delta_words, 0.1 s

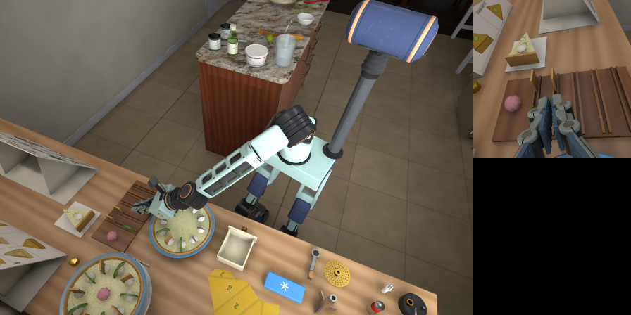R -322 874 460, -77 61 17, 22 0 98, 3. Base. Camera 979, 2 78 62, 100 -3 0

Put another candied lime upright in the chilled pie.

R right 23 up 10 away 5 ccw 9 close 3 B500500500
